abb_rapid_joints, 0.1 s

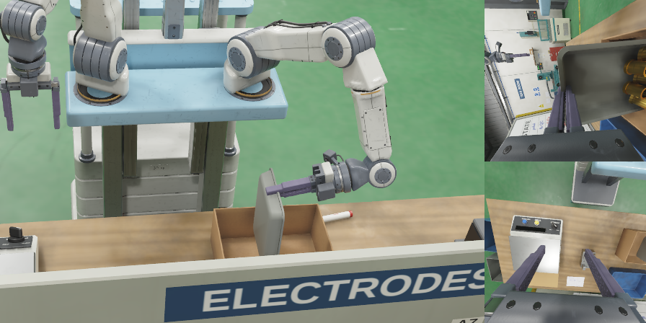R joints 27 -1 107 0 73 -27, 565 -332 407, 0 0 -100, 0 100 0, 80. L joints 30 50 105 56 91 -68, 649 167 254, -1 -97 -23, 0 23 -97, 2. Torso joints 791. Camera 1873 -247 1485, -72 20 -67, 18 98 10
T_ROB_R: MoveAbsJ [27.4,-0.8,107.5,0.0,73.3,-27.5], vmax, fine, tool0;
T_ROB_R: g_MoveTo 80.0;
T_ROB_L: MoveAbsJ [30.4,49.7,104.6,56.4,90.8,-67.8], vmax, fine, tool0;
T_ROB_L: g_MoveTo 2.4;
Set_torso [791.4];

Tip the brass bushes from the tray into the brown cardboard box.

T_ROB_R: MoveAbsJ [27.4,-0.8,107.5,0.0,73.2,-27.5], vmax, fine, tool0;
T_ROB_L: MoveAbsJ [34.8,57.8,97.0,56.0,101.7,-69.1], vmax, fine, tool0;
T_ROB_L: g_MoveTo 0.0;
